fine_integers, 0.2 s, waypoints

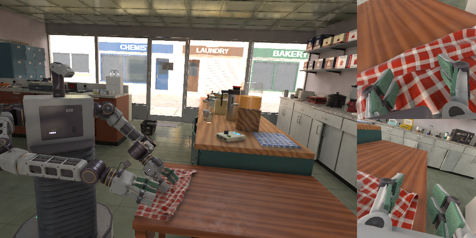R 788 215 849, 57 76 -31, 79 -61 -7, 61. L 661 383 777, 69 43 -58, 53 -85 0, 91. Camera 1437 -129 1295, -80 56 -21, 56 83 5
78830,21502,84916,-19708,-9057,-13804,6052,66145,38292,77681,-24925,-7117,-12780,9056

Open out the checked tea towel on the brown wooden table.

78829,21579,84856,-19666,-9038,-13831,6051,67294,39528,77288,-24972,-7001,-12712,8918
